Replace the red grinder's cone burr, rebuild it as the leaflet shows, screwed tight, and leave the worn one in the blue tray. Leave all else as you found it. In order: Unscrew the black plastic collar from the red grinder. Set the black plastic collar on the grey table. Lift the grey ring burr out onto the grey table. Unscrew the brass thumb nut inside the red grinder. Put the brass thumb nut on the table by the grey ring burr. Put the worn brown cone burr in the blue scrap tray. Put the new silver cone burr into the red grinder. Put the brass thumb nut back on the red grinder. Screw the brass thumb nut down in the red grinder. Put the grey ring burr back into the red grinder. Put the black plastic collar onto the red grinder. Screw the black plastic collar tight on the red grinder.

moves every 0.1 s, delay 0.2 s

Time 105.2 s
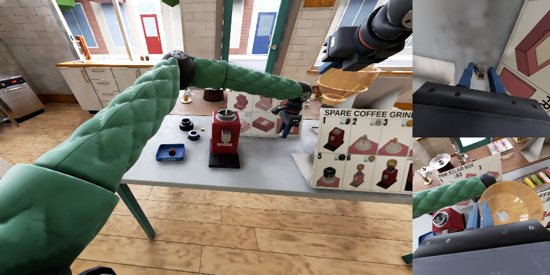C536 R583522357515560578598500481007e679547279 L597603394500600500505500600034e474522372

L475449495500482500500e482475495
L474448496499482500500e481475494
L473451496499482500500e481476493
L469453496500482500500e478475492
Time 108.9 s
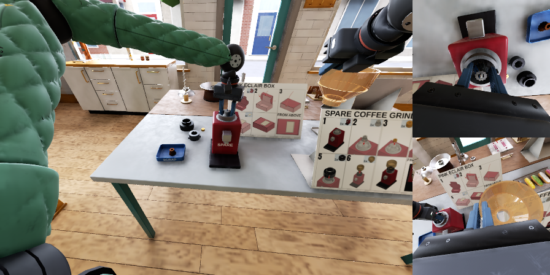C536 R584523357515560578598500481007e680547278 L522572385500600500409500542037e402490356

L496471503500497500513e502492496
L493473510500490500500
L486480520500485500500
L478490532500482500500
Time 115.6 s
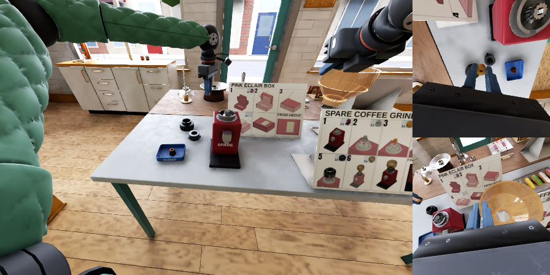C536 R584522357515560578598500481007e680547278 L504559415500600501458501409019e393491354

L528502453500498499500e518492502
L525501456500498499500e518493502
L520501464500498500500e516495503
L513500476e514497504
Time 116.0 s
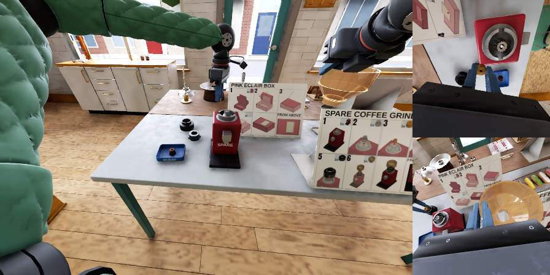C536 R584522357515560578598500481007e680547278 L516559397500600501461500408019e398486352

L506500487499499500500
L502499494
hold
hold
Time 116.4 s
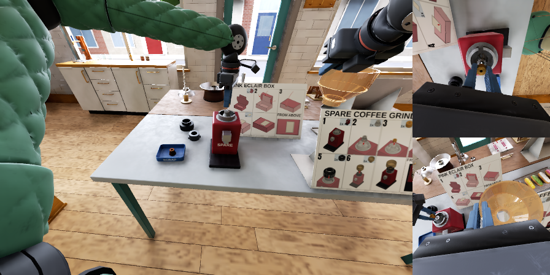C536 R584523357515560578598500481007e680547278 L522560386500600501463500407019e402483352

hold
L499504499
L499510499
L499512499
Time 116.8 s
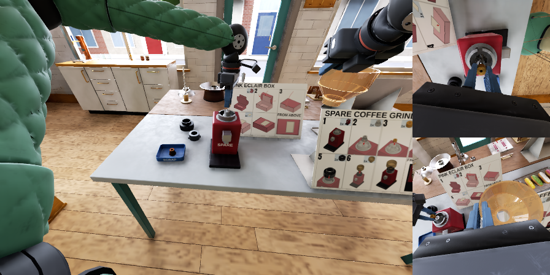C536 R584523357515560578598500481007e680547278 L523560385500600500463500407019e402483352

L499510499
L499505499501500499500
hold
hold
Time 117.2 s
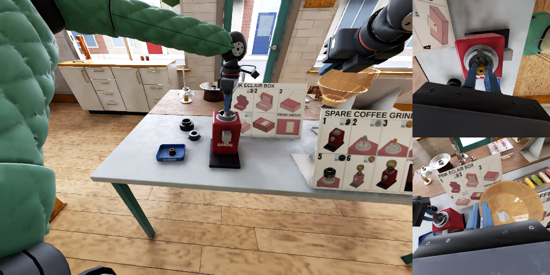C536 R584523357515560578598500481007e680547278 L523565385500600500463500407019e402485353

hold
L499501499500523500500e501513508
L499501499500546500500
L499501499500558500500e497528516
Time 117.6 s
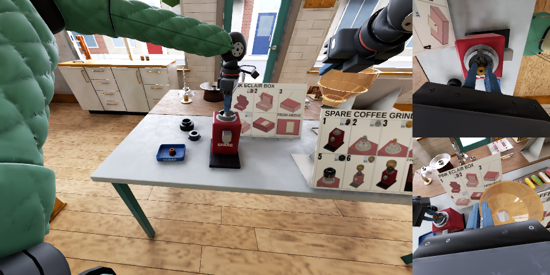C536 R584523357515560578598500481007e680547278 L523565386500600500462500408019e402485354

L499501499500558500500
L499501499500560500500e499525514
L499501499500559500500
L499501499500559500500e500524512
